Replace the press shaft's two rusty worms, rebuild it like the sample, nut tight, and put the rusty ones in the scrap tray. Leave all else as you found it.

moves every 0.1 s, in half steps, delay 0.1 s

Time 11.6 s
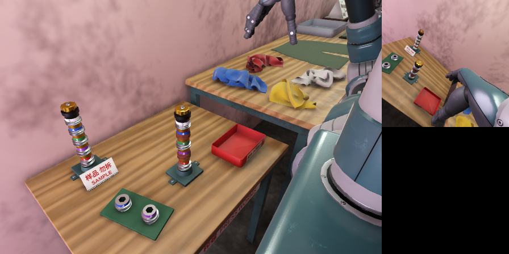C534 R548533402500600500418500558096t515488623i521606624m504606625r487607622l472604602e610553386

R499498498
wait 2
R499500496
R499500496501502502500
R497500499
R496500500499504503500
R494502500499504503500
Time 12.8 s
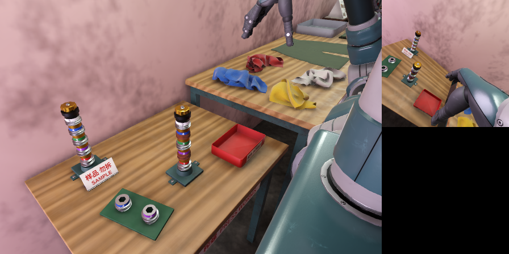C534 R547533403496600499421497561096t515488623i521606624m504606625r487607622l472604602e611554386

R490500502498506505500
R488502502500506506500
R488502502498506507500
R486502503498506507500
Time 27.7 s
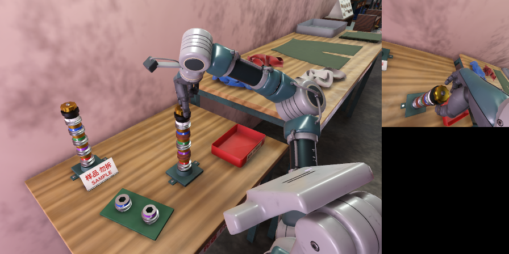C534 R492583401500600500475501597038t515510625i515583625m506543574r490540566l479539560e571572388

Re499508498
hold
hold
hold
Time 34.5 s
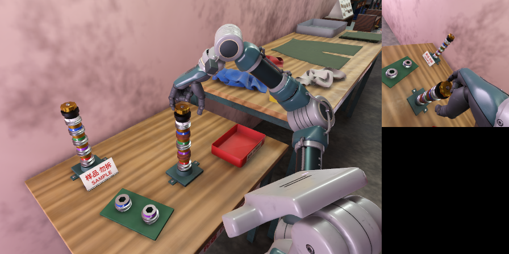C534 R495583397500600500404499527042t515510624i513592625m506544574r490540566l479539560e584585391

R544498497i501489501
R544498520i499487501
R532498541i496486500
R517500558i493487499
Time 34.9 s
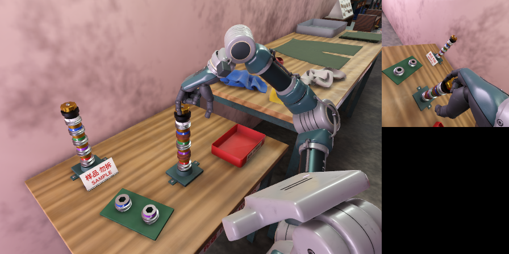C534 R502582393499600500403499525041t515510624i522589626m506544574r490540566l479539560e588587390

R493504562i491495499
R471506543i495507500
R457500510i497509500
R457496482i498509500e473486502
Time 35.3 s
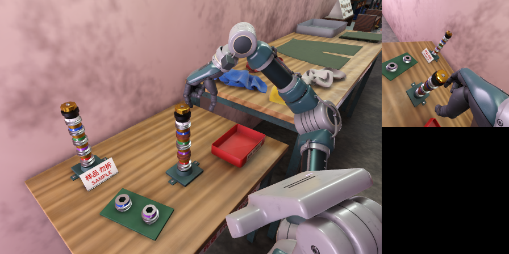C534 R503582404499600500404499527033t515510624i515573625m506544574r490540566l479539560e588587391

R466496461i499510500e482494503
R480496448i500506500
R502496444i501500501
R522496451i502495501
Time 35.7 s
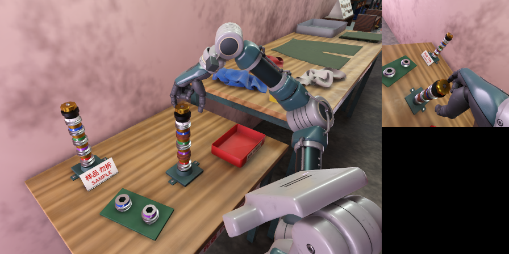C534 R495582400500600500404500527041t515510624i512589624m506544574r490540566l479539560e583585391

R537496473i503492501
R545498496i502488501
R543498523i500485501
R535498542i497483500
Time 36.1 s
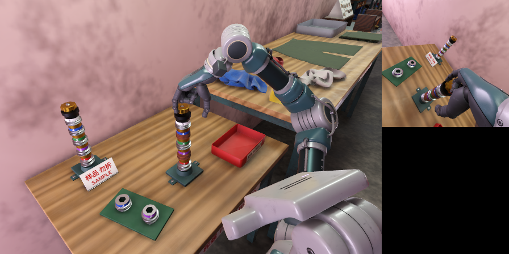C534 R500582393499600501403499526044t515510624i518594625m506544574r490540566l479539560e586586390

R517500558i493483499
R501504566i489486499
R477506551i492502500
R457502516i496508501
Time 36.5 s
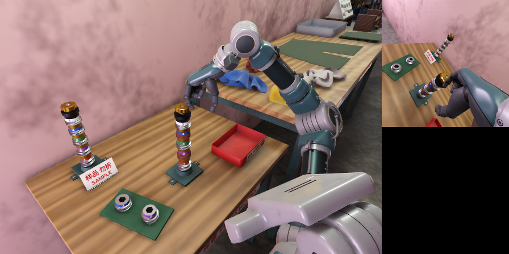C534 R505581401499600500403499525031t515510624i517569624m506544574r490540566l479539560e588588391

R456494480i499508500
R466494461i501510500
R483496444i501508500
R499494441e504504500
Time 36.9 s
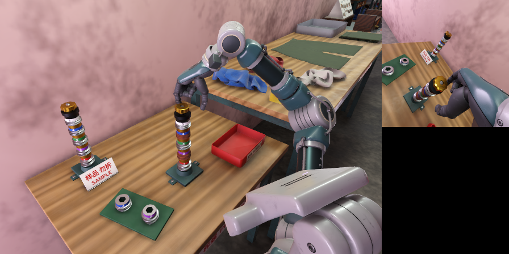C534 R497582402500600500404500528039t515510624i512585625m506544574r490540566l479539560e584584391

R523496453i503495501
R537498473i503492501
R546498498i502490500
R544500522i500488500
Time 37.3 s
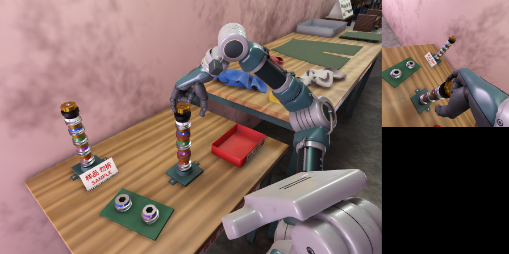C534 R498581393499600501404499527043t515510624i516592625m506544574r490540566l479539560e585585390

R533500543i497487500
R518502559i493488500
R498506563
R472506540i495507500
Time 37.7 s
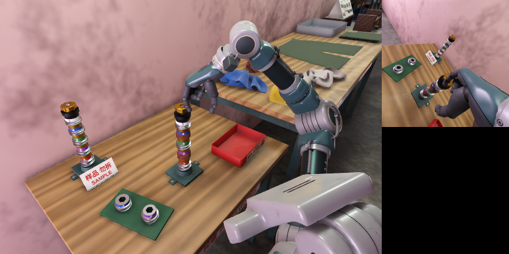C534 R505580398499600501403499525032t515510624i519571625m506544574r490540566l479539560e588588390

R457500505i497507500
R456496485i498507500
R453496477i499506500
R453496477i501502500
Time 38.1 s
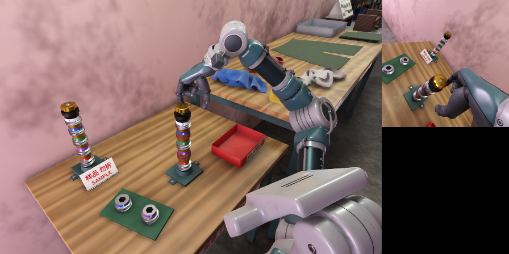C534 R498582404500600500404500527038t515510624i513582625m506544574r490540566l479539560e584585391

R469498486e478496504
Ri502500500
hold
hold
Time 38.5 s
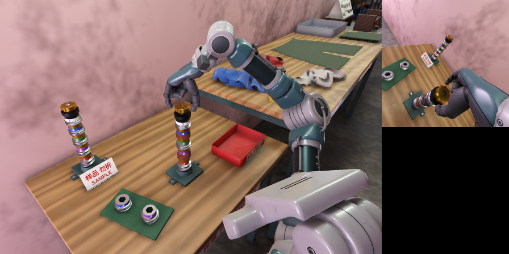C534 R491581401500600500404500527039t515510624i514584625m506544574r490540566l479539560e579583391

hold
Rt499505500i500494500
hold
Rt500505500
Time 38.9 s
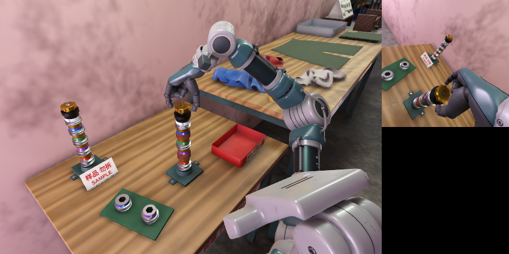C534 R491581401499600500404499527037t515510624i515582625m506544574r490540566l479539560e580583391

Rt500504500i500495500
Rt500504500i500496500
Ri500496500
Rt500504500i500496500
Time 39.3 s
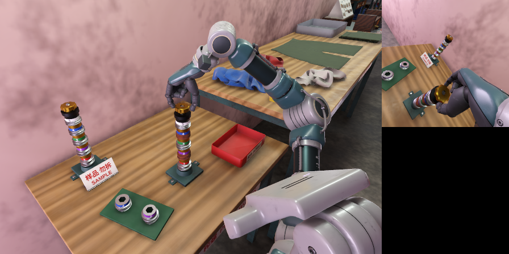C534 R491581401499600500404499527028t515516624i515575625m506544574r490540566l479539560e580583391

Rt500504500i500501500
Rt501500500i501500500
Rt501508499i501492499m500500499r500500499l500500499
Rt501516497i502482497m500500497r500500497l501500497
Rt501523495i502477495
R499496498500492500500m500500497r500500497
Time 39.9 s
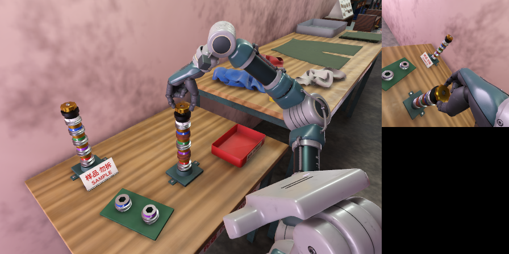C534 R491581401499600500404499527023t515520624i515573625m506544572r490540564l479539558e580583391

R499492498500476500500t502524494i503477494m500500497r500500497l501501497
R499490498500474500500m500500497
R501492497500484500500m500500497r500500497
R500496496m500500497r500500497l500500498
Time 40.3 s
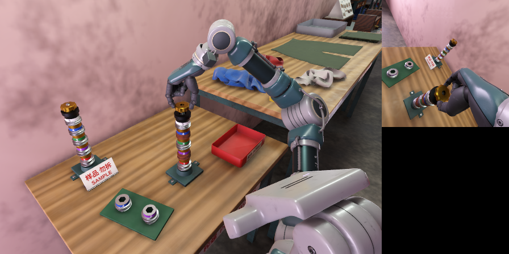C534 R491580401499600500401499514023t515520624i516572625m506544569r491540561l480540555e579583391

hold
Rm500500497r499501497l500500498
R501494497
R501470497
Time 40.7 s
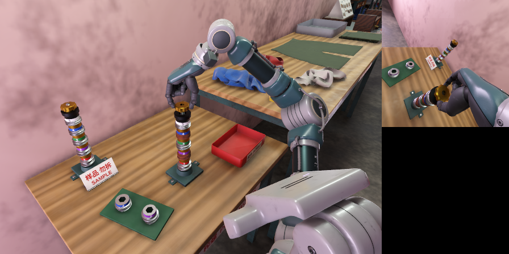C534 R491580401499600500401500513023t515520624i516572625m506544565r490541558l479540553e578583391

R502444499m500501498r500501499l500501499
R503434514
R507446536500502500500
R510492562500504500500t503523494r500502499l500501499
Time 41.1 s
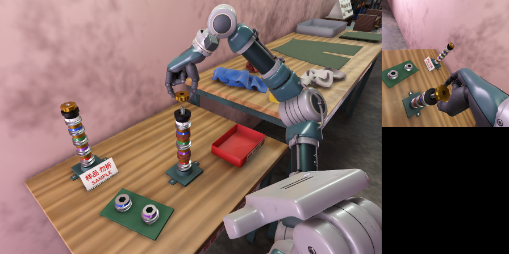C534 R491571403499600500401499513023t515520624i516572625m506545563r490541557l479541552e575578389

R512538577502506499500
R512576579502506499500
R513586568500506500500
R509596552500506500500e531562525
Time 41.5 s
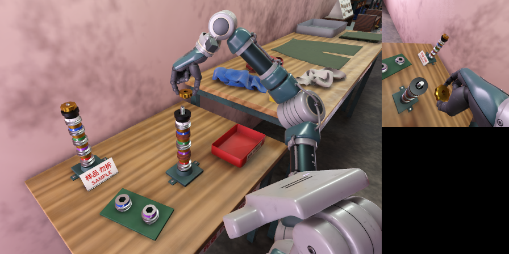C534 R494579418500600500401500517023t516520624i516572625m506545563r490543556l478542551e575580391

R507602540e534564522
R506606532502504499500e536564516
R507606530502506499500
R507606530500506500500
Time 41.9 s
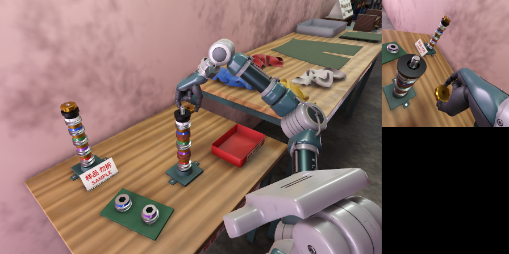C534 R495600427500600500402500521023t516520624i516572625m506545563r490543556l478542551e582592395

R505608530500506500500
R505608530
R504606528503504501500
R505604526501504502500
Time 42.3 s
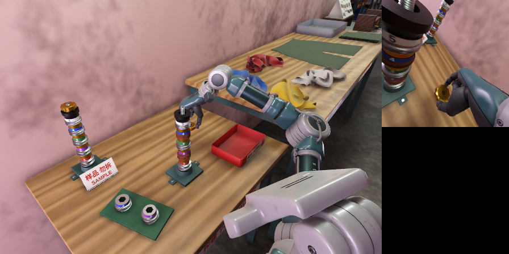C534 R496622433500600500403500524023t516520624i516572626m506545563r490543556l478542551e587602396

R506600521500504500500
R505590513e515520499
R503576503e514512497
R501554497
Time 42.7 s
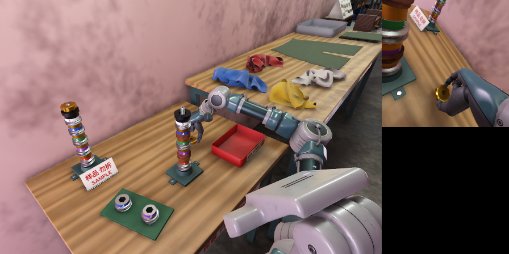C534 R497641438500600500404500526023t516520624i516572626m506545563r490543556l478542551e591608396

R501536497
hold
R501510497
hold
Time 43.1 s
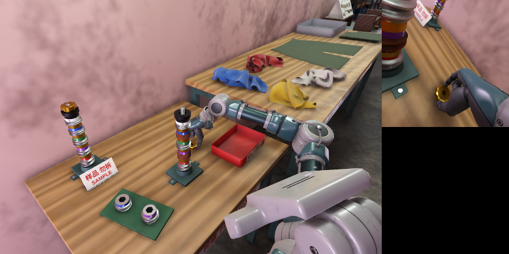C534 R497647438499600500404499526023t516520624i516572625m506545563r490543556l478542551e593609396

hold
R502512499t501512498i500489498
Rt500501500i500500501
R502512499499502498500t500499500i500501500
Rt500499500i501502500
Rt500499500i500503500
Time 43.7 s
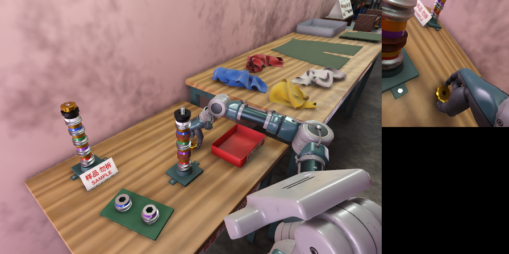C534 R497647438499600500404499527026t516518624i516572626m506545563r490543556l478542551e593609396

R501502497t500498500i500504500
R501478497t499492500i499511500m500499504r500498504l500499503
R502446495500502500500t499488500i499517500m500499507r500499504
R506412487495510504500t499492500i499512500m500498508r500498507l501498506
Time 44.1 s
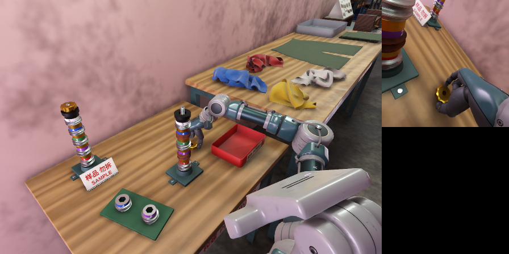C534 R497646438499600500404500527030t516515624i516576625m506544564r490543556l478541551e593609396

R510402475490518508500i499504500m500500506r500500504
R513410467485526512500m500500504r500500504l500500503
R516422464482530515500t500501500i500498500m500501503r500500502l500500502
R518430461480532516500r500500502l500500502
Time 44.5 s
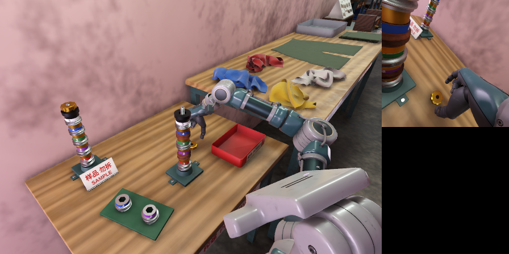C534 R498629434494600494407497537043t515507624i515587625m506543572r490541563l479539557e594606394

R518432461480534516500
R517432460482534515500r500499502
R518432461482532515500l500500501
R518432461482532515500
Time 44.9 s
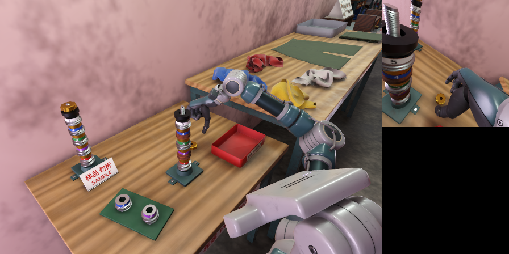C534 R501615426480597484419493558042t515508624i515586625m506544574r490541565l478539559e599608392

R518434461480532516500
R517432460481532518500
R517432460482532515500
R517432460482532515500
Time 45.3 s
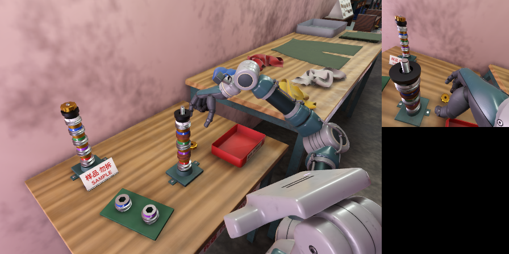C534 R504602418466591478435493576042t515508624i515586625m506544574r490540566l478539560e601608391

R514434456482532515500
R495442453484528514500e492484501
R472454448487524511500
R446478452491514505500
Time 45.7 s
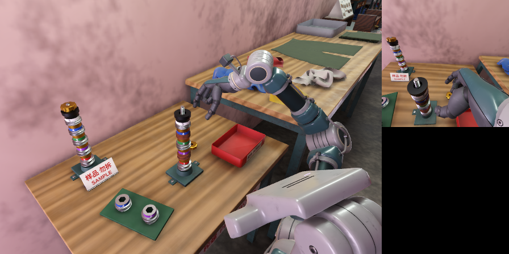C534 R506589410451584477453497588042t515508624i515586625m506544574r490540566l478539560e602606390

R435494458
R446504471498500501500
R466504483
R483502489
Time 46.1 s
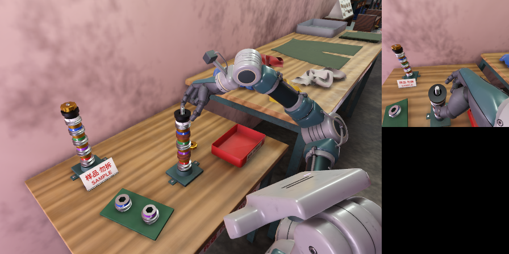C534 R494587402448582477459500591042t515508624i515586625m506544574r490540566l478539560e596598391

R491500493
hold
hold
hold
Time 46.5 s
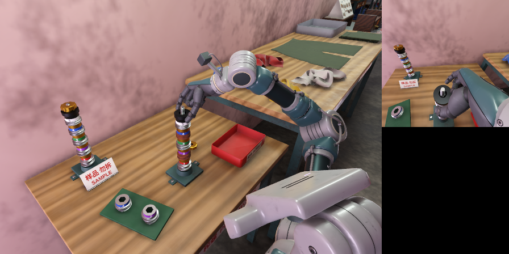C534 R492587401448582476459500591042t515508624i515586625m506544574r490540566l478539560e595596391

R500500494
R497500493
R497498493
hold
hold
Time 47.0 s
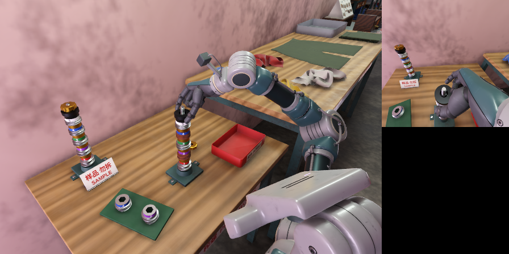C534 R492587401448582476459500591042t515508624i515586625m506544574r490540566l478539560e595596391

hold
Rt500504500i500495500
hold
Rt500504500i500495500
Rt500504500i500495500
Ri500495500
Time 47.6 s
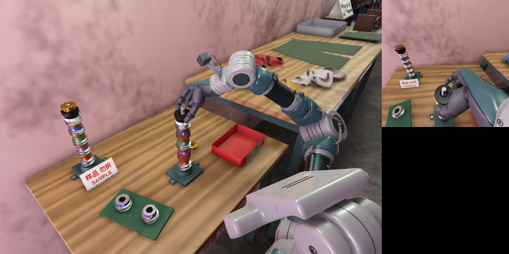C534 R492587401448582476459500591036t515511624i515581625m506544574r490540566l478539560e595596391

Rt500503500i500495500
Rt500504500i500495500
Rt500503500i500497500
Rt501511499i501490499m500500498r500500498l501500498
Rt502518497i502482496m500500497r500500497
R501484497t502520497i502480496m500500497l501500497
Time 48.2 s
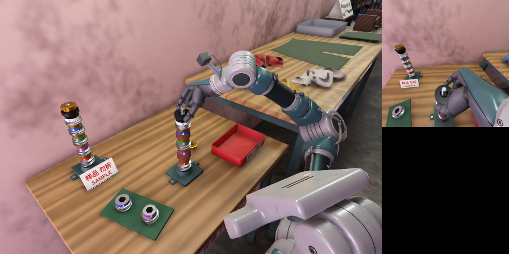C534 R492587401448582476459500591030t515515624i515576626m506544573r490540565l479539559e595596391

R501458497t501522496i502479495m500500497r500500497
R500426496m500500497r500500497l501500498
R500404496m500500497l500500498
R507414512t502521496m500500497r500500497l500500498
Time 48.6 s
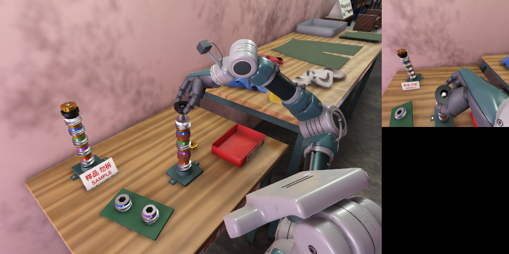C534 R492578401448582476459500591029t514515624i515575625m506544569r491540561l479539556e593591390

R517444539e486482497
R527490567500502500500t503521496m500500497r499500497l500501498e501518508
R531528582
R533552588m500500497r500501498l500501498
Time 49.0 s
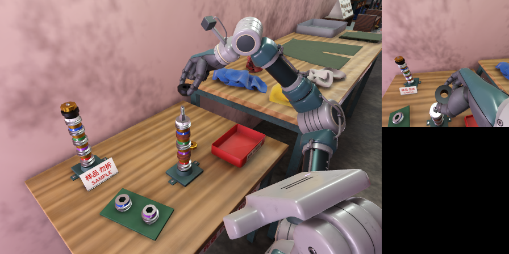C534 R495570410448582476459500591029t514516624i515576625m506544566r490540559l479540553e590586389

R534564585
R532568580
R531574576m500501499r499501499l500501499
R527578573
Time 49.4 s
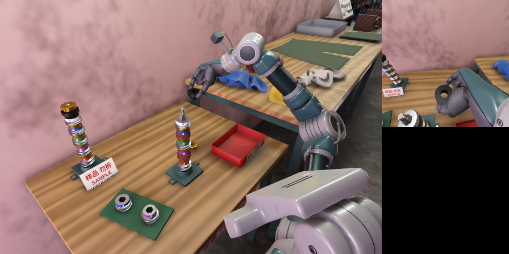C534 R501583427447582476459500591029t515516624i515576625m506544564r491541557l479541552e595596391

R528584569502500499500
R526588563r500502499
R524590559
R523592556
